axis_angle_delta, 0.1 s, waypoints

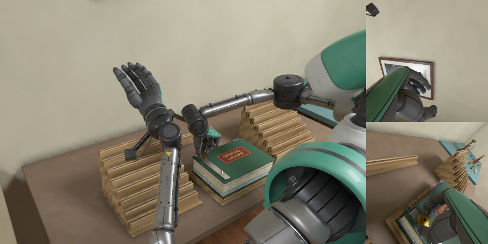R 522 -70 100, -1 0 -100, 17 -98 0, 19, tips 17 28 124, 24 62 126, 7 62 125, -10 43 56, -22 42 51. L 558 233 469, 65 23 73, -62 71 32, 34, tips 15 -22 125, 21 -71 125, 4 -72 126, -13 -72 121, -28 -74 110. Base. Camera -57 666 738, 59 -64 -48, -73 -69 2

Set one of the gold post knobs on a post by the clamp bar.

right position: -0.1 -0.1 0.1; rotation: -0.03 0.01 -1.00 26.5; gripper: 0.5; thumb: -0.1 1.7 -0.5; index: -0.2 -1.0 -0.3; middle: -0.1 -0.9 -0.4; ring: 0.0 -0.1 0.1; little: 0.1 0.0 0.0
left position: 0.0 0.0 0.0; rotation: 0.37 0.85 0.37 0.3; gripper: 3.4; thumb: 0.0 0.0 -0.1; index: 0.0 0.0 0.0; middle: 0.0 -0.1 0.0; little: 0.0 0.0 0.0
base: 0.0 0.0 0.0
